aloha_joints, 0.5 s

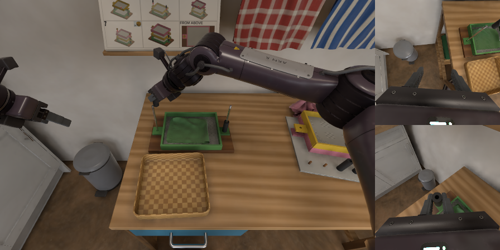R joints 96 18 -89 83 -49 -3 -80, 613 120 230, 40 58 -71, 82 -57 0, 21. L joints 134 88 -110 114 -85 9 -74, 466 385 254, 42 -17 -89, -23 -97 8, 69. Torso joints 684. Base. Head 0 47. Camera 135 2 594, 68 0 -73, 0 -100 0
[2.343, 1.539, -1.918, 1.984, -1.478, 0.157, -1.295, 0.63, 1.677, 0.311, -1.559, 1.441, -0.851, -0.046, -1.388, 0.19, 0.684, 0.000, 0.000, 0.000, -0.001, 0.820]

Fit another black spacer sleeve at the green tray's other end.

[2.344, 1.538, -1.917, 1.985, -1.478, 0.157, -1.294, 0.63, 1.667, 0.245, -1.572, 1.350, -0.830, -0.035, -1.412, 0.00, 0.684, 0.000, 0.000, 0.000, -0.001, 0.820]
